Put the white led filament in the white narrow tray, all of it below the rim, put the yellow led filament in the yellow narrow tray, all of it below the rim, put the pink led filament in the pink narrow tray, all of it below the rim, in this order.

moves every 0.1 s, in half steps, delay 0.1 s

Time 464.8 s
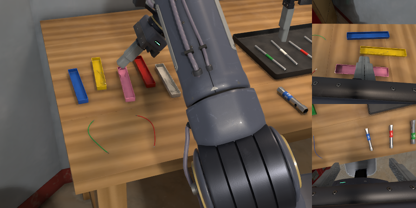C536 R584586427500600500598500522110e643507380 L481620447431571485479500598000e507535391

L518534459
L515534463
L511532472
L505528482500500500500
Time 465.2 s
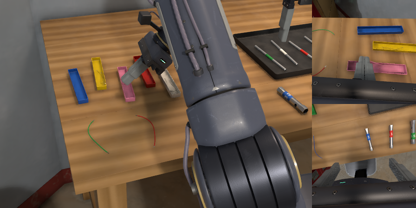C536 R584586427500600500598500522110e643507380 L485627439431571485479500598000e508534391

L502522490
L502516492
L502508494
hold
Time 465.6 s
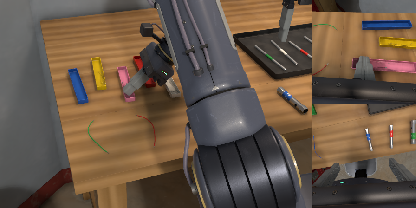C536 R584586427500600500598500522110e643507380 L485632437431571485479500598000e508536392

hold
L500498500
hold
hold
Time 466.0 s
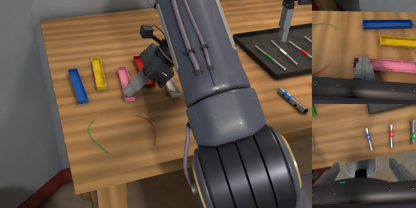C536 R584586427500600500598500522110e643507380 L485632437431571485479500598000e508536392

hold
hold
hold
hold
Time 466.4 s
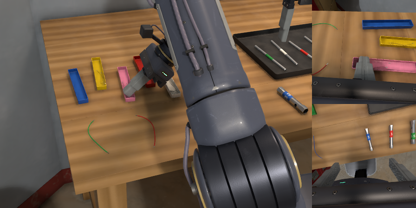C536 R584586427500600500598500522110e643507380 L485632437431571485479500598000e508536392

L500498498500500500514
hold
hold
hold
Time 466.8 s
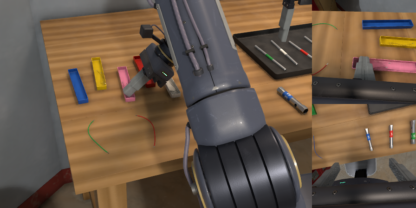C536 R584586427500600500598500522110e643507380 L485632437431571485479500598010e508536392

hold
L500496498
L500490498
L502480498
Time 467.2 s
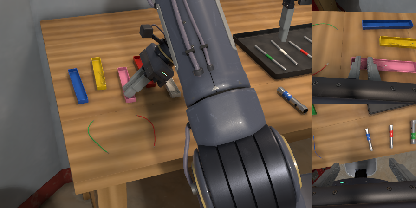C536 R584586427500600500598500522110e643507380 L485632437431571485479500598014e508535392

L502472498500500500536
L508460500
L516448503
L532438505e509478484
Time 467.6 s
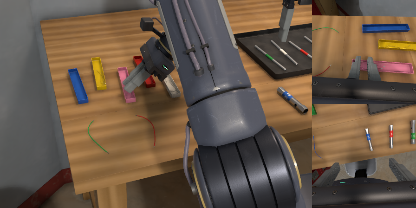C536 R584586427500600500598500522110e643507380 L486625437431571485479500598014e508531389

L548430508e514480487
L562428512
L566428512
L562438512
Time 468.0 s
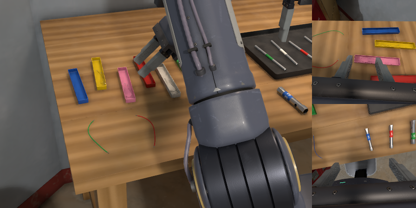C536 R584586427500600500598500522110e643507380 L497611439431571485479500598050e513527386

L554452510
L536472505
hold
hold
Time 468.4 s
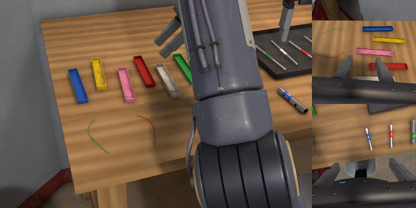C536 R584586427500600500598500522110e643507380 L506602441431571485479500598050e517526386

hold
hold
hold
hold
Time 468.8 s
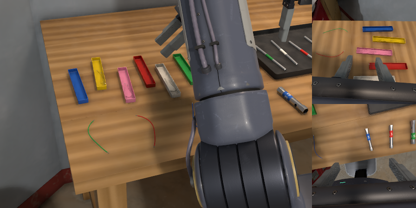C536 R584586427500600500598500522110e643507380 L506602441431571485479500598050e517526387

hold
hold
hold
hold
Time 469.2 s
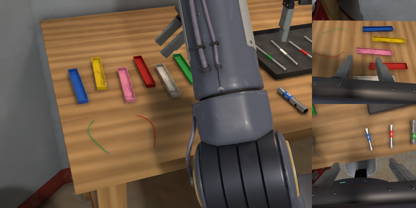C536 R584586427500600500598500522110e643507380 L506603441431571485479500598050e517526387

done
